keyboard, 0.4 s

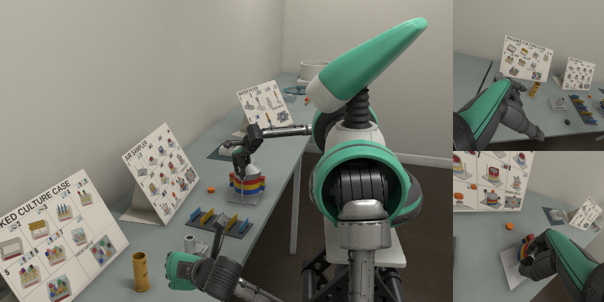R 46 700 1541, 2 100 0, -40 1 92, 17, tips 16 23 126, 15 65 125, 6 43 74, -10 40 66, -21 39 60. L -83 586 810, 15 57 81, 98 1 -18, 68, tips 15 9 124, 15 -103 125, 6 -44 74, -10 -40 66, -21 -39 60. Base. Camera 828, 0 36 93, 100 1 0

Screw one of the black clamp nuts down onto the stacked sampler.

R> d1 s1 x17 thumb -1 7 -2 L> x1
